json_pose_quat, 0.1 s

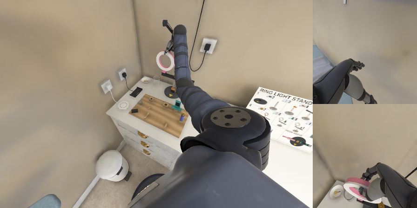R 654 -645 366, 49 18 -86, 31 -95 -2, 16, tips 15 30 124, 24 61 125, 6 61 125, -10 42 56, -22 42 51. L 428 500 429, 76 -21 -62, -26 -96 0, 96, tips 15 12 123, 21 -106 124, 4 -106 125, -13 -107 122, -28 -104 102. Base. Head -42 49. Camera 108 -52 704, 48 -43 -76, -67 -74 0
{"right": {"position": [0.654, -0.645, 0.366], "rotation": [0.053, -0.951, -0.151, -0.263], "gripper": 0.016, "thumb": [0.015, 0.030, 0.124], "index": [0.024, 0.061, 0.125], "middle": [0.006, 0.061, 0.125], "ring": [-0.010, 0.042, 0.056], "little": [-0.022, 0.042, 0.051]}, "left": {"position": [0.428, 0.500, 0.429], "rotation": [0.058, 0.891, -0.119, 0.435], "gripper": 0.096, "thumb": [0.015, 0.012, 0.123], "index": [0.021, -0.106, 0.124], "middle": [0.004, -0.106, 0.125], "ring": [-0.013, -0.107, 0.122], "little": [-0.028, -0.104, 0.102]}, "base": [0.000, 0.000, 0.000], "head": [-0.732, 0.863]}

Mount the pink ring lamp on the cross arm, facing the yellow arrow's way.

{"right": {"position": [0.653, -0.645, 0.366], "gripper": 0.002, "thumb": [0.016, 0.034, 0.123], "index": [0.023, 0.058, 0.125], "middle": [0.006, 0.059, 0.124], "ring": [-0.011, 0.043, 0.056]}, "left": {"position": [0.428, 0.501, 0.429]}}
